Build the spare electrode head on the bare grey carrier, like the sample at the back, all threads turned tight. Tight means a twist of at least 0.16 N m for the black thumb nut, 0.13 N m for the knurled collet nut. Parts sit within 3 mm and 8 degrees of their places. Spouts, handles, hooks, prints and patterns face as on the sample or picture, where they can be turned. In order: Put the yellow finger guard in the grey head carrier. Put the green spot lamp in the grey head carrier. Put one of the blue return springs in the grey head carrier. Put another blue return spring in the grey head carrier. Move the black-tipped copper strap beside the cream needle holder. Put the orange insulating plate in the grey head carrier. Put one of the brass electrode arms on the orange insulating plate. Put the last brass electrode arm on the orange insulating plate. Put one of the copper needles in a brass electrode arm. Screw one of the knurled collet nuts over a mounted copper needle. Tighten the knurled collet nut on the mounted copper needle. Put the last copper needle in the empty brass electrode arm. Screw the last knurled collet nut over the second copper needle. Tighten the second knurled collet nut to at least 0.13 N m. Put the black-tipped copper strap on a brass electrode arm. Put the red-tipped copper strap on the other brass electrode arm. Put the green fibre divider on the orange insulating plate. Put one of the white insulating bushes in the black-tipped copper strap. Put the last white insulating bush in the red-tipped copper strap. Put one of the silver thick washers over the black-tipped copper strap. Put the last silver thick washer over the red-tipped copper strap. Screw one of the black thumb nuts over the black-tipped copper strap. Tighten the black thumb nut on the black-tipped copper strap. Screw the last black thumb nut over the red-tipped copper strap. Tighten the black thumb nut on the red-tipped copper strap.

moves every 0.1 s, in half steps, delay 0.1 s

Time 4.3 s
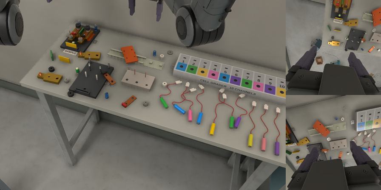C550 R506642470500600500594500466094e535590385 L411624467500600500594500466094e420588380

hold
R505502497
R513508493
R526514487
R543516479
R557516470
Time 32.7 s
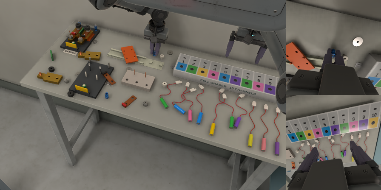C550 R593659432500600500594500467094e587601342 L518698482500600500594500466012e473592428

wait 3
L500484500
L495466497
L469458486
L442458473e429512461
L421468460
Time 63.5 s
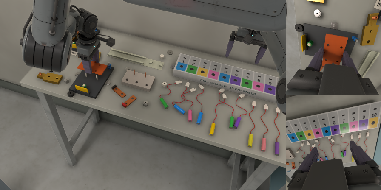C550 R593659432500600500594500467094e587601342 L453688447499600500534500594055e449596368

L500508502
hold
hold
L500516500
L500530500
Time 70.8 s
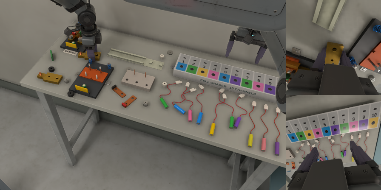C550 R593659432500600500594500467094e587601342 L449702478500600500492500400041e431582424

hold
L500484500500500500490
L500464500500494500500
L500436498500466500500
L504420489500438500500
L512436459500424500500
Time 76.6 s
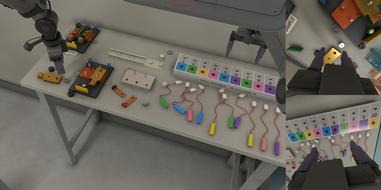C550 R593659432500600500594500467094e587601342 L416690445500600500513500401049e401563399

L409516502500566500500
L429510502500548500500
L458506502500528500500
L484504501
L498502498
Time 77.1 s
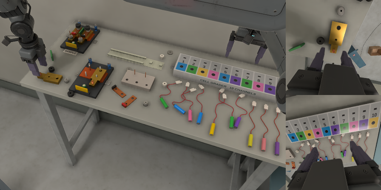C550 R593659432500600500594500467094e587601342 L399692446501600500475500403049e401561404

hold
hold
L502524498500500500484
L502548498
L504548497
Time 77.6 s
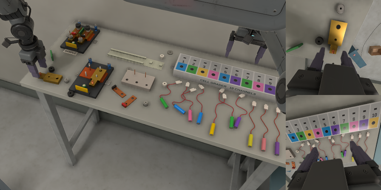C550 R593659432500600500594500467094e587601342 L399698445501600500475500403047e404566404

L500530500
L498514500
hold
hold
hold
hold
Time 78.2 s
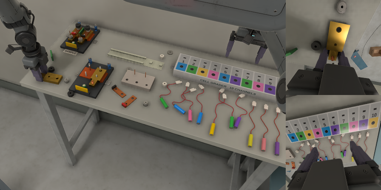C550 R593659432500600500594500467094e587601342 L399702445500600500475500403033e408569405

hold
L500500500500500500481
hold
hold
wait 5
L500482500500498500500
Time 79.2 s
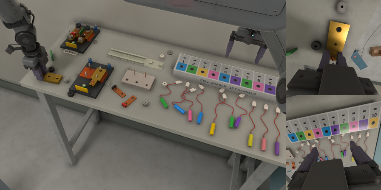C550 R593659432500600500594500467094e587601342 L399702445500600500475500403022e408569405

L506462499500490500500
L529450494500460500500
L561446488500428500500
L584456484500414498500
L594468482500412498500e502512447
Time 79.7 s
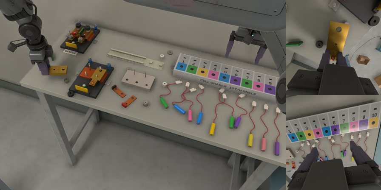C550 R593659432500600500594500467094e587601342 L409691443499600500513500401022e401562399

L598474481500412498500
L598476481500412498500
L597484483500412498500
L593494484502416500500
L569506487502438500500
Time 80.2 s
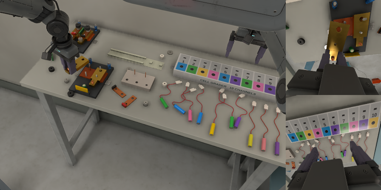C550 R593659432500600500594500467094e587601342 L438685438500600500587500451022e408572381

L539514492500464498500
L514510499500484498500
hold
L500498500502500500500
hold
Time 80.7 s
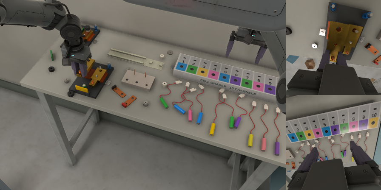C550 R593659432500600500594500467094e587601342 L443687437500600500594500466022e413577379

hold
L498512502502500500500
L498526502
L500526500
L500516500502500500500
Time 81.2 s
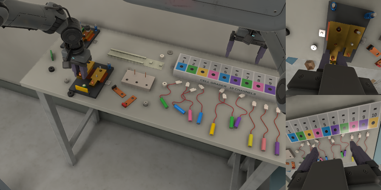C550 R593659432500600500594500467094e587601342 L443692437500600501594500466022e414578379

L500506500
hold
hold
L500512500
L500524500
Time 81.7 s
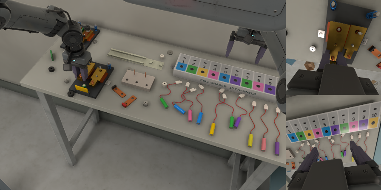C550 R593659432500600500594500467094e587601342 L443694437500600501594500466022e415579380

L500522500
L500514500
hold
L500500500
hold
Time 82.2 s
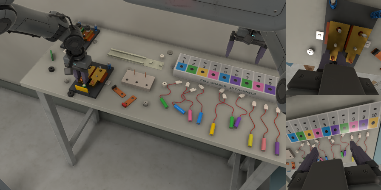C550 R593659432500600500594500467094e587601342 L443698437500600501594500466022e417580381

hold
L500500500500500500510
L500500500500500500508
hold
hold
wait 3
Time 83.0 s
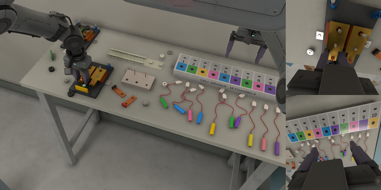C550 R593659432500600500594500467094e587601342 L443698437501600501594500466030e417581381

hold
L500498500
L500484500
L502466500
L519448502
L542442506
L569460511
